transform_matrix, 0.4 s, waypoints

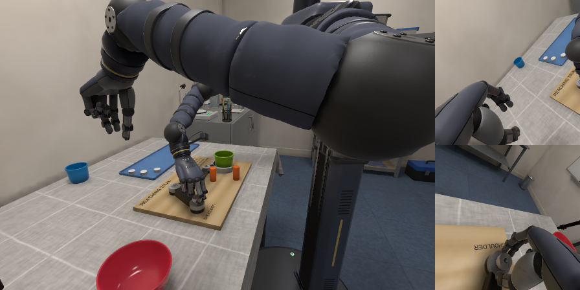R 382 74 802, 0 0 -100, -51 86 0, 33, tips 15 23 124, 24 70 125, 7 70 126, -10 40 66, -21 39 60. L 520 240 1075, 10 -9 -99, -76 64 -14, 35, tips 15 -21 125, 24 -72 126, 6 -72 126, -10 -40 66, -21 -39 60. Base. Camera 320 685 1185, -2 -95 -32, -100 2 -2
right matrix: -0.859 -0.511 -0.002 0.382 -0.511 0.859 -0.004 0.074 0.004 -0.003 -1.000 0.802; gripper: 0.033; thumb: 0.015 0.023 0.124; index: 0.024 0.070 0.125; middle: 0.007 0.070 0.126; ring: -0.010 0.040 0.066; little: -0.021 0.039 0.060
left matrix: -0.641 -0.760 0.105 0.520 -0.767 0.635 -0.088 0.240 0.001 -0.137 -0.991 1.075; gripper: 0.035; thumb: 0.015 -0.021 0.125; index: 0.024 -0.072 0.126; middle: 0.006 -0.072 0.126; ring: -0.010 -0.040 0.066; little: -0.021 -0.039 0.060
base: 0.000 0.000 0.000

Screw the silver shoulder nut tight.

right matrix: -0.290 -0.957 0.002 0.383 -0.957 0.290 0.001 0.075 -0.001 -0.001 -1.000 0.802; gripper: 0.032; thumb: 0.014 0.023 0.124; ring: -0.010 0.040 0.065
left matrix: -0.641 -0.760 0.104 0.520 -0.767 0.635 -0.089 0.241 0.001 -0.137 -0.991 1.075; middle: 0.006 -0.072 0.125; ring: -0.010 -0.041 0.065
